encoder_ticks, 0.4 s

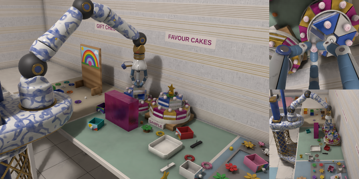R joints 3 41 -15 85 12 55 -61, 581 -116 942, 1 0 -100, 77 64 0, 12, tips 0 -14 145, 12 7 145, -12 7 145. Torso joints 557. Base. Camera -321 -969 1391, 67 65 -36, 70 -71 2
2080,2518,1880,3010,2184,2676,1357,12,0,-14,145,12,7,145,-12,7,145,557,0,0,2048

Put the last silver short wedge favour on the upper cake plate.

2085,2546,1888,3022,2190,2637,1353,0,0,-7,142,2,2,140,-3,1,140,557,0,0,2048
